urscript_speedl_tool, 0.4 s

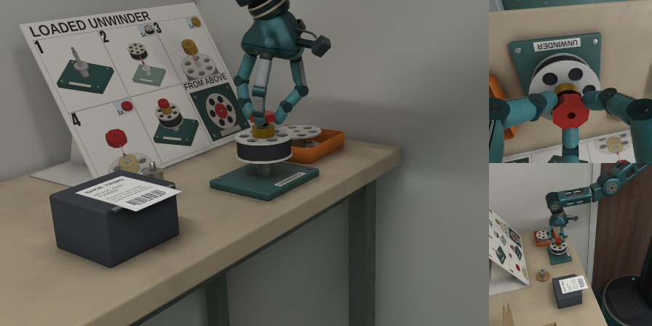R 17 233 980, -18 98 -5, -94 -19 -27, 32, tips 0 -24 151, 20 12 151, -22 12 151. Base. Camera 346, -2 30 95, 100 5 0

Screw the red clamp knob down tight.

speedl(in_tool([0.002, 0.002, -0.001, 0.01, -0.39, 1.99]), a=5)
rq_move(226)
set_thumb([0.000, 0.000, 0.000])
set_index([0.000, 0.000, 0.000])
set_middle([0.000, 0.000, 0.000])
set_base([0.000, 0.000, 0.000])
